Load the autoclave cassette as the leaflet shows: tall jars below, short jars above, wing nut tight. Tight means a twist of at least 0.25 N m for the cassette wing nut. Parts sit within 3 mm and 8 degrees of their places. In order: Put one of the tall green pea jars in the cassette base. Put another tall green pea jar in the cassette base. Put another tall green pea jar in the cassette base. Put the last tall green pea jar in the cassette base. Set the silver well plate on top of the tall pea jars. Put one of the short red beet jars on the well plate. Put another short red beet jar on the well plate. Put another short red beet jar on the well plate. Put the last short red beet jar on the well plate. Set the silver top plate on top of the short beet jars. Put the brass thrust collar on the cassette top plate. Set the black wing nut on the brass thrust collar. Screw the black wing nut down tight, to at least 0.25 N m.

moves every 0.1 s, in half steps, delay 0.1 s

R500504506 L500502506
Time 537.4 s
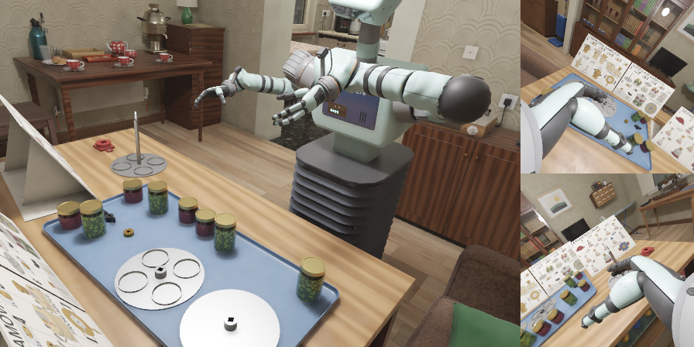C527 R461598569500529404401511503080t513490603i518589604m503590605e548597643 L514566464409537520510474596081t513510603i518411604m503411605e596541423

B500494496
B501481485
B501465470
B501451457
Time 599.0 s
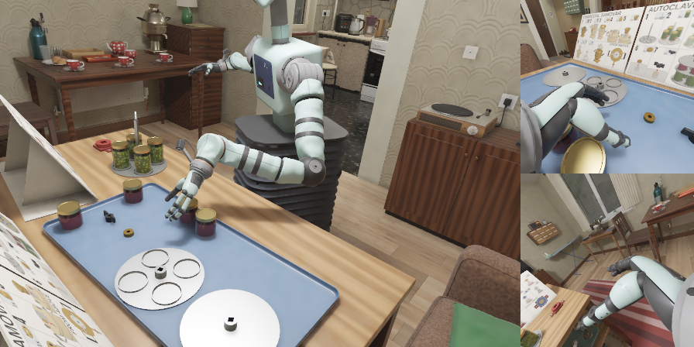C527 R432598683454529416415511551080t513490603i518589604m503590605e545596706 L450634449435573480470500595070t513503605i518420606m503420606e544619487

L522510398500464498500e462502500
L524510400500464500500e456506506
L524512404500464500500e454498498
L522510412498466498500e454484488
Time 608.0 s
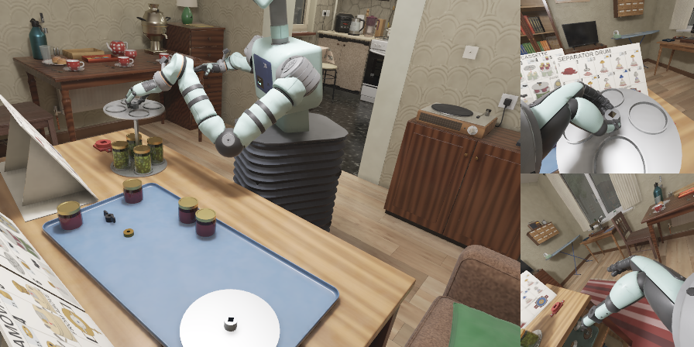C527 R432598683454529416415511551080t513490603i518589604m503590605e545596706 L401596546453579540568503573020t513476604i517444605m503444605e484612511

L502518498
L504522498
L504528498
L502534498500500500500
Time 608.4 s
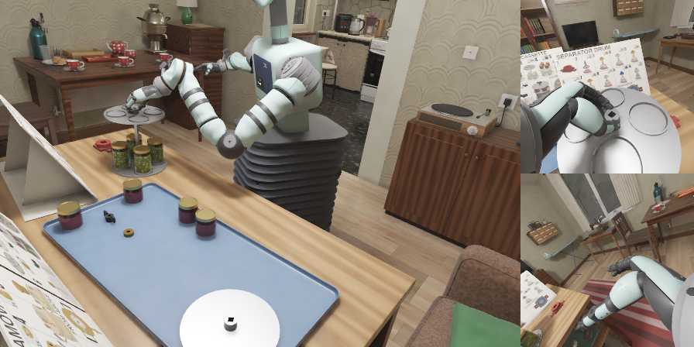C527 R432598683454529416415511551080t513490603i518589604m503590605e545596706 L401601546454580539568504573020t512476604i517444605m504444605e485613511

L502538500e512506490
L504544500
L504550498
L502554498
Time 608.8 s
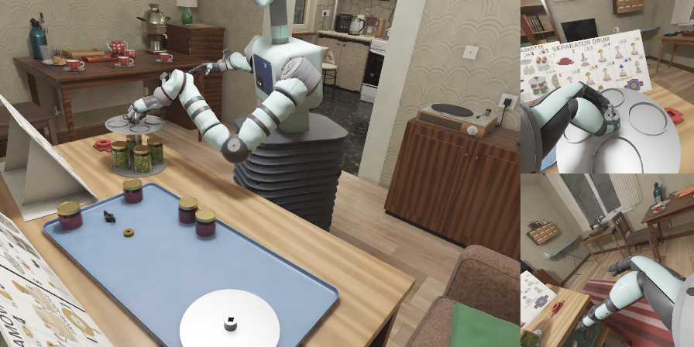C527 R432598683454529416415511551080t513490603i518589604m503590605e545596706 L401610546454580539568504573020t512476604i517444605m504444605e489616509

L502556498
L504550498
L502544498e512506492
L502532498t504485495m500504498
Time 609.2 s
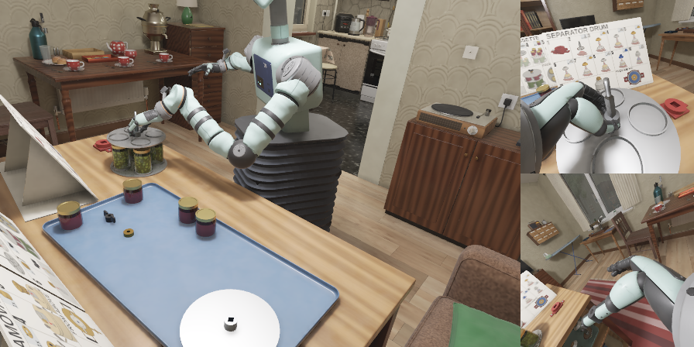C527 R432598683454529416415511551080t513490603i518589604m503590605e545596706 L401622546454580539568504573020t512476604i517444605m504444605e494619508

L504518498
L502506500
L502502500
hold
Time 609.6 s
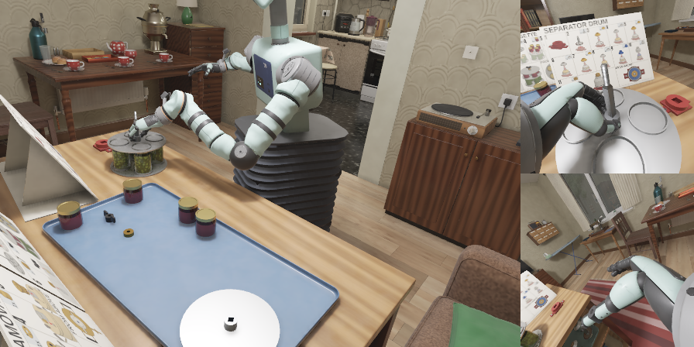C527 R432598683454529416415511551080t513490603i518589604m503590605e545596706 L401625546454580539568504573020t513476604i517444605m504444605e495620507

hold
L502504498t501492498i500506499m500502500
Lt499500500i500500501m500500501
L502502500t500501500i500499500m500499500
Lt500502500i500499500m500498500
Lt500502500i500498499m500498499
Lt500503500i500497500m500497500
Lt500508500i500493500m500493500
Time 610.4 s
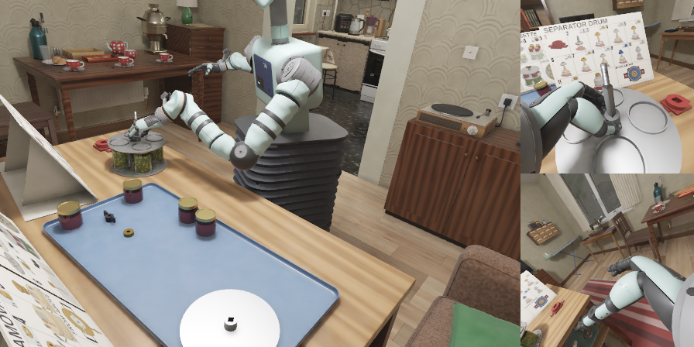C527 R432598683454529416415511551080t513490603i518589604m503590605e545596706 L401625546454580539568504573024t513479604i517442606m504442605e495620508

Lt500507500
Li501496500
hold
L502502498
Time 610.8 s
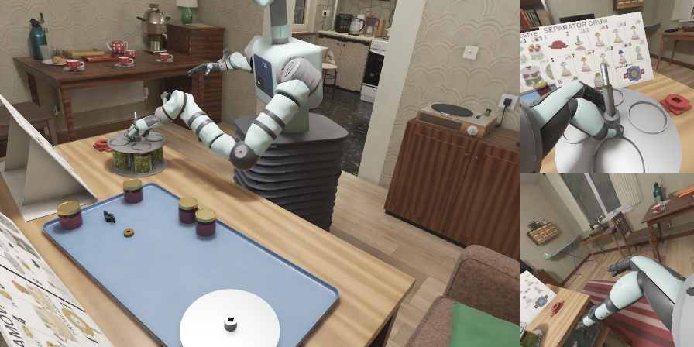C527 R432598683454529416415511551080t513490603i518589604m503590605e545596706 L401625546454580539568504573038t513486604i517435606m504435605e495620508

hold
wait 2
L510492492t500505500i500495500m500495500
L520484482t500511500i500489500m500489500
L530480470500500498500t500515500i500485500m500485500
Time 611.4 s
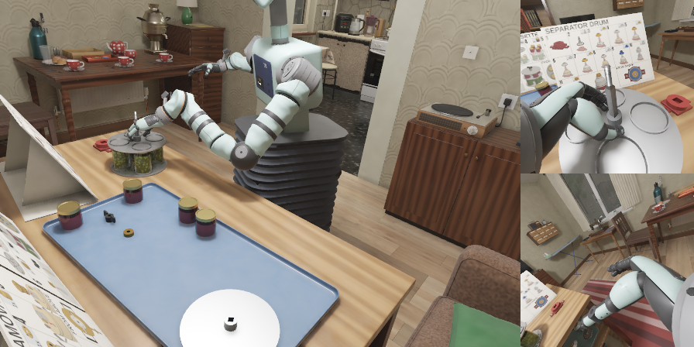C527 R432598683454529416415511551080t513490603i518589604m503590605e545596706 L402624545454580539568504573043t513488604i518433606m504433605e496620507

L538482456498500496500
L546488444496502494500e532492458
L552496432494502492500e540488448
L556504424492502492500e548486446
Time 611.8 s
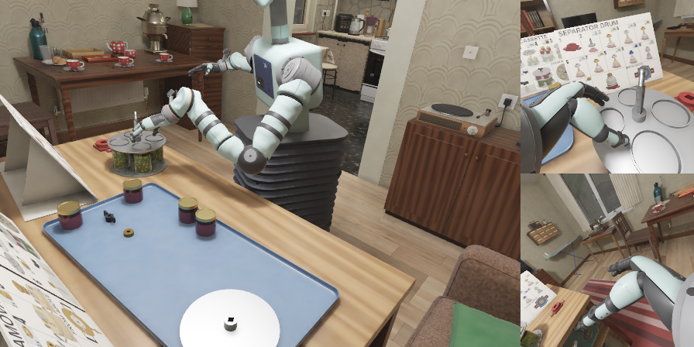C527 R432598683454529416415511551080t513490603i518589604m503590605e545596706 L411620535457582537569503573069t513501604i518420606m504420605e502620501

L558510420490502490500e554484446
L558512416490502488500e558480448
L558514416490502488500e560474450
L558514418490502488500
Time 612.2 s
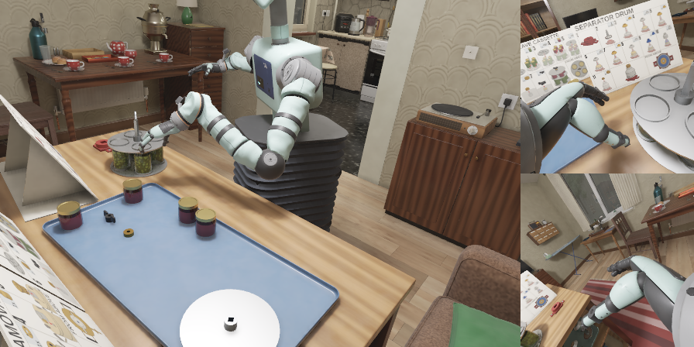C527 R432598683454529416415511551080t513490603i518589604m503590605e545596706 L423622517464588532570503572070t513502604i518419606m504420605e514617489

L558514418490500488500
L558512416490500488500
L556512418492502488500
L558514418490502488500
